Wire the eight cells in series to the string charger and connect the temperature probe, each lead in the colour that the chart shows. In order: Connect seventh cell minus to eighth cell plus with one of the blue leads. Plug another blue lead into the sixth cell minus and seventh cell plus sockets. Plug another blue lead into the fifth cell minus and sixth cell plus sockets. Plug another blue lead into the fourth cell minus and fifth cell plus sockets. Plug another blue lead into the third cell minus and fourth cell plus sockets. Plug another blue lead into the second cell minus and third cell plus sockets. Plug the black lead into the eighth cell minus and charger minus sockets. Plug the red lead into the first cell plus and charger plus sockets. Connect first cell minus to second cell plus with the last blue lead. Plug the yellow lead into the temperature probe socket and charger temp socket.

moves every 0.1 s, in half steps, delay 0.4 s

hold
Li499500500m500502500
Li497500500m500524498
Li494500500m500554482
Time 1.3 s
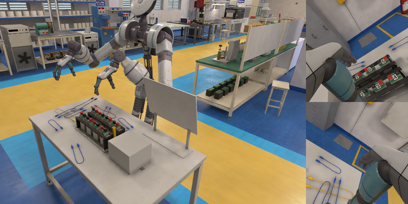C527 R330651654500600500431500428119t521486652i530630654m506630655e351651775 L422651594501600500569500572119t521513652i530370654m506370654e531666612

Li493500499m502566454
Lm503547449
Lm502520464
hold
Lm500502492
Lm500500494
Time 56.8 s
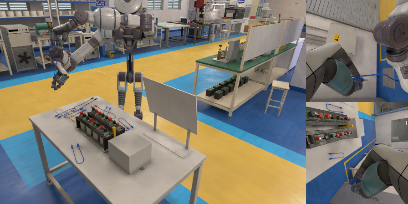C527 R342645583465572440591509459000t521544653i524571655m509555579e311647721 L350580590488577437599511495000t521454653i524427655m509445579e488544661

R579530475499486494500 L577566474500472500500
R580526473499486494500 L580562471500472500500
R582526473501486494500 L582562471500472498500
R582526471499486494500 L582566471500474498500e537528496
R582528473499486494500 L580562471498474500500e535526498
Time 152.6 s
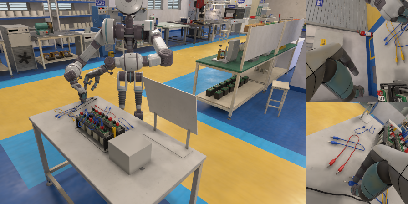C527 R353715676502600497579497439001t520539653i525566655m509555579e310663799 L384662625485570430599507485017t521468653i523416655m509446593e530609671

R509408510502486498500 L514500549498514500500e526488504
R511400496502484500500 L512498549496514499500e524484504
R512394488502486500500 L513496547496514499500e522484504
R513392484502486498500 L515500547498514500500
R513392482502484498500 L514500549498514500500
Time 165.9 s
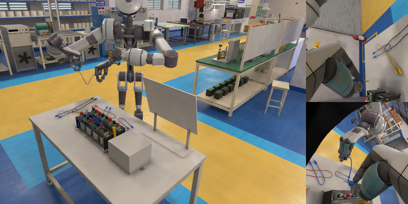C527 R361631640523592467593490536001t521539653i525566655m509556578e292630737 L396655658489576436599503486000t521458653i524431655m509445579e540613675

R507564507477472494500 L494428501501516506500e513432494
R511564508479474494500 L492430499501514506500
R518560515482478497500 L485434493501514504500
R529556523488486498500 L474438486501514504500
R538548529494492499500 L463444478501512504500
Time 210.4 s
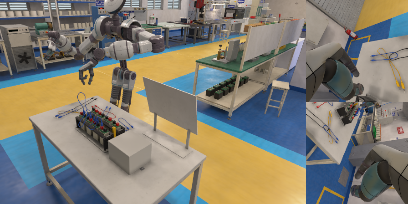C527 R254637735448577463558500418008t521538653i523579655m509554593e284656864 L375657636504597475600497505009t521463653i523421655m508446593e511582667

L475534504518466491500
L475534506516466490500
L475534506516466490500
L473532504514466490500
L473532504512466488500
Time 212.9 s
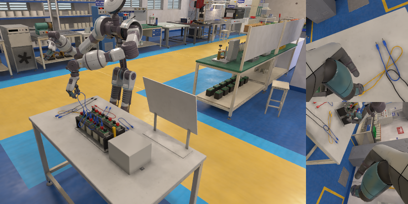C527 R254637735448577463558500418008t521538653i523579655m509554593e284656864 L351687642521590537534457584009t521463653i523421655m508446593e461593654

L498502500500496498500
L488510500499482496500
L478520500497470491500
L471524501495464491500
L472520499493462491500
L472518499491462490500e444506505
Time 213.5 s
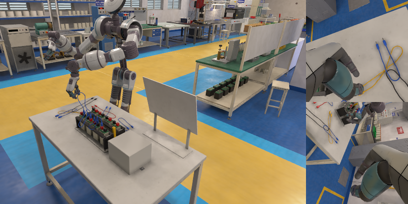C527 R254637735448577463558500418008t521538653i523579655m509554593e284656864 L351688642521590538532457585009t521463653i523421655m508446593e460593654

L474518500491462490500e442504507
L474516500489464492500
L474518498487464492500
L474514500487464492500
L474510500485464493500
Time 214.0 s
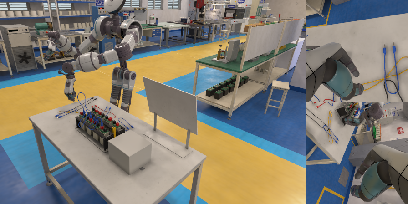C527 R254637735448577463558500418008t521538653i523579655m509554593e284656864 L344693642514591540499460592009t521463653i523421655m508446593e448597655

L474508498483466495500
L476508498481466495500
L476506500481466495500e445506513
L476506500481466495500e443504515
L474502500480468497500
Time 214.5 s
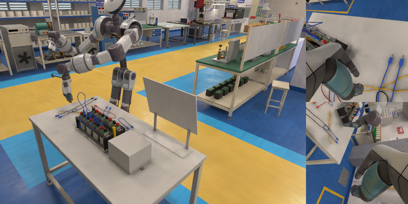C527 R254637735448577463558500418008t521538653i523579655m509554593e284656864 L337697642508594533466472590009t521463653i523421655m508446593e434600657

L474498500478468496500
L476496500476468496500
L477498502476470498500
L480506501478474498500
L482520501482478499500
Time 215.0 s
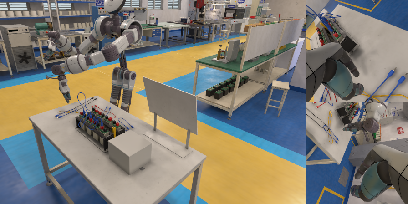C527 R254637735448577463558500418008t521538653i523579655m509554593e284656864 L330698641503598518439488578009t521463653i523421655m508446593e421602661

L488542502488486498500
L494562499494492499500e472532522
L498572498e479534519
L498566498e485534518
L502550500e491528515
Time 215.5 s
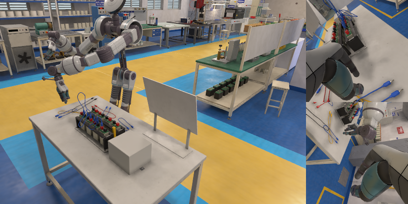C527 R254637735448577463558500418008t521538653i523579655m509554593e284656864 L324700640502600500422502562009t521463653i523421655m508446593e409606666

L500530500e494516509
L500512502
L502508502
hold
hold
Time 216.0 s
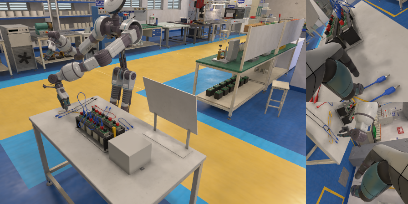C527 R254637735448577463558500418008t521538653i523579655m509554593e284656864 L324715640503600499420503560009t521463653i523421655m508446593e404614671

L493506493
L486510484
L475516469
L468522458498502500500
L468528460
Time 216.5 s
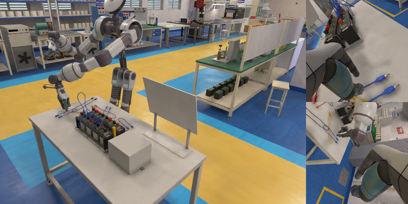C527 R254637735448577463558500418008t521538653i523579655m509554593e284656864 L324717640502600498421503561009t521463653i523421655m508446593e403615672

L475528466
L484526477
L492522487498502502500
L497522495
L500520498
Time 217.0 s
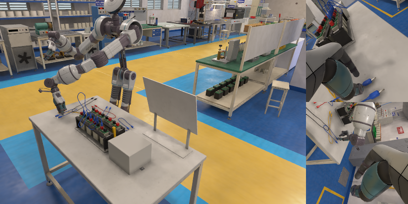C527 R254637735448577463558500418008t521538653i523579655m509554593e284656864 L317722631503600499421503561009t521463653i523421655m508446593e394619679

L500516500
L498510500
hold
hold
hold
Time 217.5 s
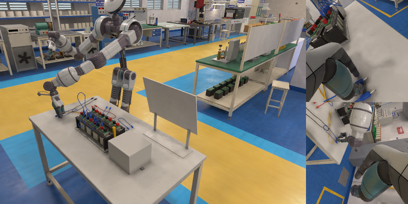C527 R254637735448577463558500418008t521538653i523579655m509554593e284656864 L316728628502600498422503562009t521463653i523421655m508446593e389623685

Lt501502501
hold
L502506498
L502508498t501501501i500502500
Lt501497501i501506500
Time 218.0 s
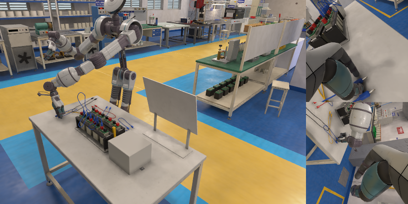C527 R254637735448577463558500418008t521538653i523579655m509554593e285656864 L316728629502600498422503562009t521462653i523421655m508446593e388624685

L500508500t501496500
Lt501495500i501506500
Lt500494500i500506500
Li500506500
Lt501498499i500502499
Lt501494498i501506498m500500499
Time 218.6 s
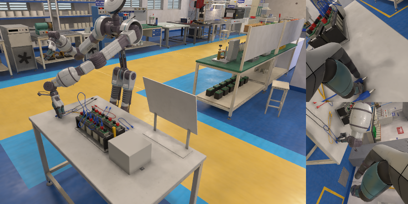C527 R254637735448577463558500418008t521538653i523579655m509554593e285656864 L315728629501600498422503562005t521461654i524425655m508446593e389624685

Lt502488496i502510496m501500496
Lt502485496i502512496
Lm500500496
Lm500500496
Lm500500496
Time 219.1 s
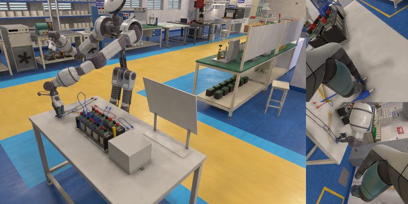C527 R254637735448577463558500418008t521538653i523579655m509554593e285656864 L315728629501600498422502562001t521459654i524430655m508446593e389624685

Lm500500496
hold
Lm500500496
Rt500497500i499503500
Rt500494500i499506500 L504504499m500500496
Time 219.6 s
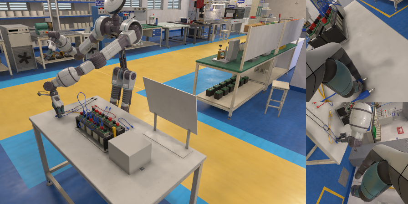C527 R254637735448577463558500418008t521538653i523579655m509554593e284656864 L315728629501600498422502562000t520458653i525431655m509446586e389624685

L504498499
L504488499m500499498e502486490
L502472502
L505454509
L513446518
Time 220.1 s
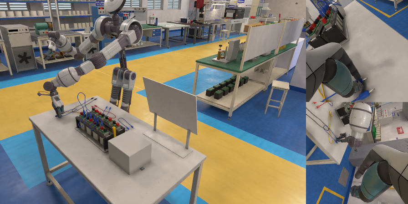C527 R254637735448577463558500418010t521537653i523580655m509554593e284656864 L315728629501600498422503562000t520458653i525431655m509445581e389624685

L520434526
R502502498 L525428534e548454453
R511502494500498500500 L529432545e550454456
R522502487498494502500 L536440555502504498500e553460460
R542508477498490502500 L541448561502514498500e559466463
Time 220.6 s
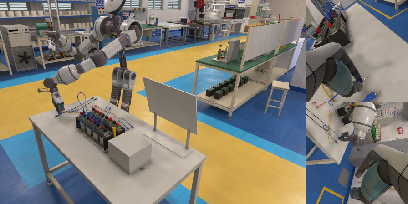C527 R254637735448577463558500418016t521532653i523584655m509555593e284656864 L316721630502600497422503562000t520457653i524431655m509445579e394618678

R560514467498486502500 L542450566502522498500e560466465
R571520461497484504500 L543454568504528499500e560464467
R576524458495482503500 L543458568505534497500e558464469
R578520456495482503500 L542450566503538496500t503486496e555460473
R578520456496482501500 L538448563502538498500e551458476
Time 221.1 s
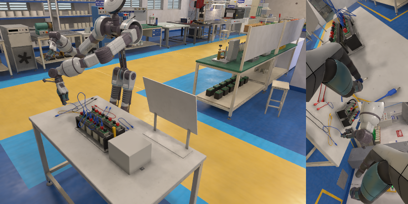C527 R259638732449576459561499421016t521532653i523584655m509555593e285658862 L324702642501600496424503565000t520457653i524431655m509445579e409607667

R576520458496482501500 L535440560502538498500e548454480
R576524458496482501500 L529436556502538498500e543452483
R576520456495482503500 L526430551502538498500e541448484
R576520456495480503500 L523428544500538498500e541448486
R576522456496480501500 L515424533500538498500e540446490
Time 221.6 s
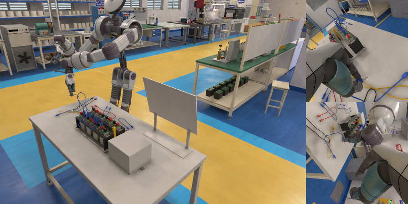C527 R279642720453573449573498431016t521532653i523584655m509555593e289664855 L335689659501600496448503585000t520457653i524431655m509445579e424596659

R576522458496482501500 L503420517502538498500e540440492
R576522458498482502500 L492416497502538498500e542438493
R578524456498482502500 L485416481502538498500e544440493
R576520456495482503500 L480410472502540500500e549442496
R576520456495482503500 L480408474502540500500e551444498
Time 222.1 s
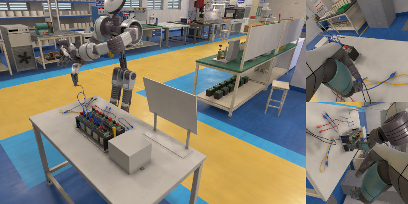C527 R299648709461569439583498444016t521532653i523584655m509555593e294669846 L341671672500600496480504598000t520457653i524430655m509445579e435583655

R578522456495480503500 L484406477500540502500e553448501
R576522458496480501500 L485406481500540502500e554452503
R576520458496482501500 L486406484502540502500e554456505
R574518456496482501500 L486406484502538500500e552458507
R569524453496482501500 L488408484502538500500e548464506
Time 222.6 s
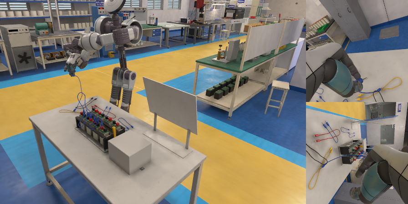C527 R318652698468566432590499457016t521532653i523584655m509555593e300674836 L337651668500600497512503599000t520457653i524430655m509445579e446567654

R557522449496484501500 L486406484500540502500e545468508
R534524441498490502500 L489410482500538502500e541474507
R510520437 L488416484502534502500e533476508
R498518449500498500500 L492438489502526500500
R495514467 L493462493502518500500
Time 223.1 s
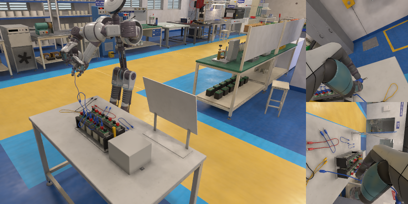C527 R338658686479563426596500472017t521532653i523584655m509555593e307678824 L334626664499600497546503589000t520457653i524430655m509445579e458555656

R494506485 L494482497
hold
hold
hold
hold
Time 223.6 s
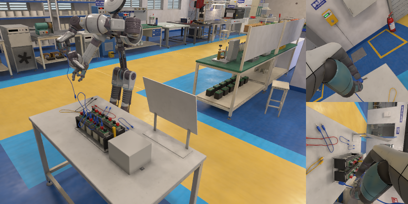C527 R344663671483562423598500479017t521532653i523584655m509555593e310678813 L331605660498600497571503571000t520457653i524430655m509445579e465550657

R500500500
R500502500
R500504500 L500500498
R500506500
hold
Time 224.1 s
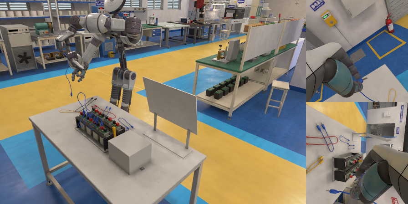C527 R344664671483562423598500479017t521532653i523584655m509555593e310678813 L331604660498600498571503570000t520457653i524430655m509445579e466550657

hold
hold
hold
hold
hold
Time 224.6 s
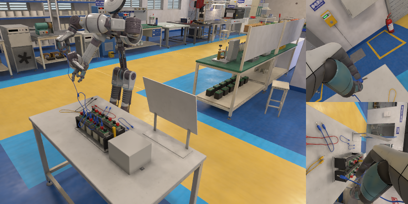C527 R344664671483562423598500479017t521532653i523584655m509555593e310678813 L331604659498600498571503570000t520457653i524430655m509445579e466550657

hold
hold
hold
hold
hold
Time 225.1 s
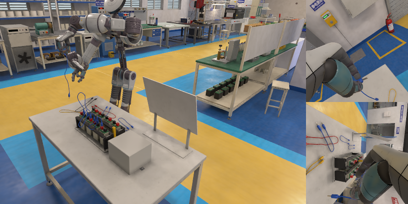C527 R344664671483562423598500479017t521532653i523584655m509555593e310678813 L331604659498600498571503570000t520457653i524430655m509445579e466550657

hold
hold
hold
hold
hold
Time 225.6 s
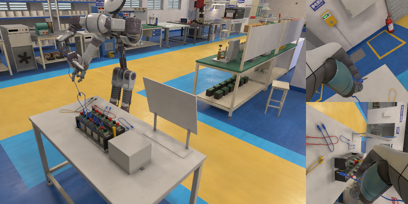C527 R344664671483562423598500479017t521532653i523584655m509555593e310678813 L331604659498600498571503570000t520457653i524430655m509445579e466550657

hold
hold
hold
hold
hold
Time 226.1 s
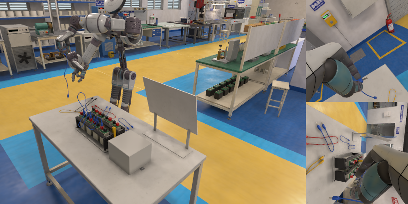C527 R344664671483562423598500479017t521532653i523584655m509555593e310678813 L331604659498600498571503570000t520457653i524430655m509445579e466550657

Lt504486496
hold
hold
hold
hold
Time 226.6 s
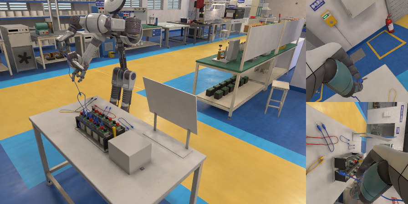C527 R344664671483562423598500479017t521532653i523584655m509555593e310678813 L331604659498600498571503570000t520457653i524430655m509445579e466550657

hold
hold
hold
hold
hold
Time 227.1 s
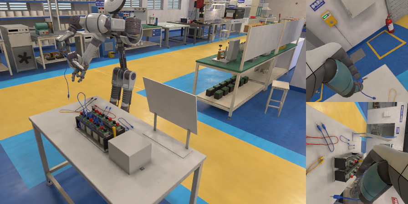C527 R344664671483562423598500479017t521532653i523584655m509555593e310678813 L331604659498600498571503570000t521457653i524430655m509445579e466550657

hold
hold
hold
hold
hold
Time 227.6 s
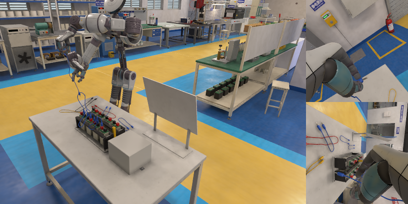C527 R344664671483562423598500479017t521532653i523584655m509555593e310678813 L331604659498600498571503570000t521457653i524430655m509445579e466550657

hold
hold
hold
hold
hold
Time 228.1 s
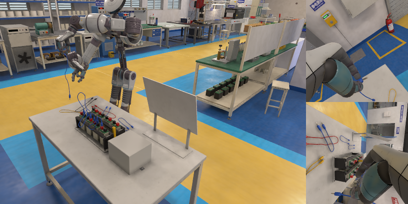C527 R344664671483562423598500479017t521532653i523584655m509555593e310678813 L331604659498600498571503570000t521457653i524430655m509445579e466550657

hold
hold
hold
hold
hold
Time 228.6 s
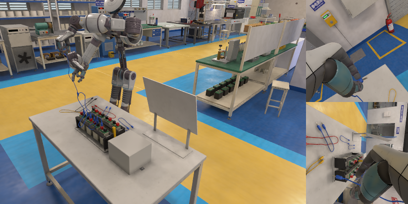C527 R344664671483562423598500479017t521532653i523584655m509555593e310678813 L331604659498600498571503570000t521457653i524430655m509445579e466550657

hold
hold
hold
hold
hold
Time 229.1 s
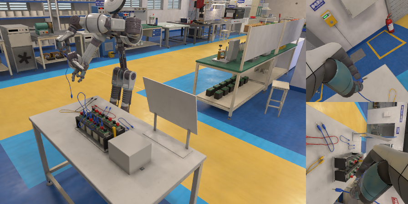C527 R344664671483562423598500479017t521532653i523584655m509555593e310678813 L331604659498600498571503570000t521457653i524430655m509445579e466550657

hold
hold
hold
hold
hold
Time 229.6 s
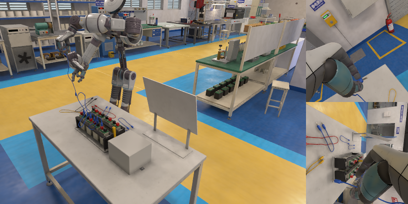C527 R344664671483562423598500479017t521532653i523584655m509555593e310678813 L331604659498600498571503570000t521457653i524430655m509445579e466550657

hold
hold
hold
hold
hold
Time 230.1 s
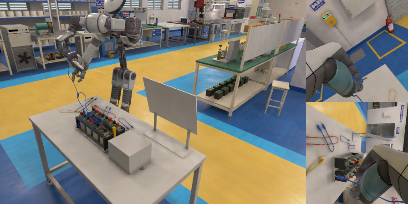C527 R344664671483562423598500479017t521532653i523584655m509555593e310678813 L331604659498600498571503570000t521457653i524430655m509445579e466550657

hold
hold
hold
hold
hold
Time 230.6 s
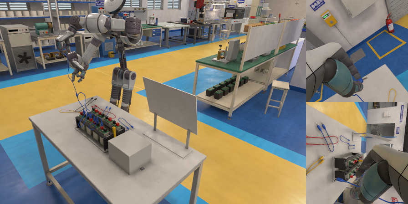C527 R344664671483562423598500479017t521532653i523584655m509555593e310678813 L331604659498600498571503570000t521457653i524430655m509445579e466550657

hold
hold
hold
hold
hold
